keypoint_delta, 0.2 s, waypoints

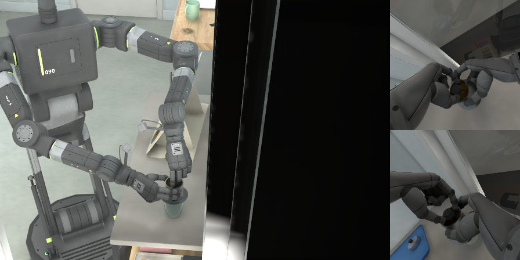R -40 1180 1273, 86 34 38, 40 0 -92, 53, tips 15 13 124, 24 80 126, 7 82 126, -10 43 56, -22 42 51. L -40 1152 1273, 0 100 2, -24 -2 97, 13, tips 7 -27 124, 24 -66 125, 7 -45 70, -10 -42 62, -22 -40 56. Base. Camera 1311, 2 60 80, 100 -3 0

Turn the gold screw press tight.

R500500500506500487494500514t502532493i499483497m499483496r500499500l501500500 L500500500499500505501500496t510499499i491502499m500500500r500500500l500500500 B500500500
